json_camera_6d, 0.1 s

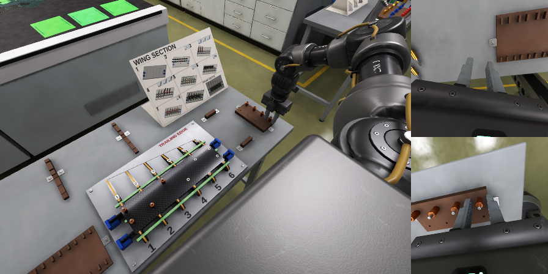R 289 -82 879, 0 61 79, 68 58 -45, 28. L -550 420 365, 0 61 79, 93 -30 23, 26. Base. Camera 1519, 0 -61 -79
{"right": {"position": [0.289, -0.082, 0.879], "rotation": [0.734, -0.538, 0.413, 0.679, 0.579, -0.451], "gripper": 0.028}, "left": {"position": [-0.550, 0.420, 0.365], "rotation": [-0.377, -0.732, 0.567, 0.926, -0.297, 0.232], "gripper": 0.026}, "base": [0.000, 0.000, 0.000]}

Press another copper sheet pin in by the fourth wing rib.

{"right": {"position": [0.289, -0.082, 0.879], "rotation": [0.734, -0.539, 0.413, 0.679, 0.579, -0.451], "gripper": 0.000}, "left": {"position": [-0.550, 0.420, 0.365], "rotation": [-0.377, -0.732, 0.568, 0.926, -0.297, 0.232], "gripper": 0.026}, "base": [0.000, 0.000, 0.000]}
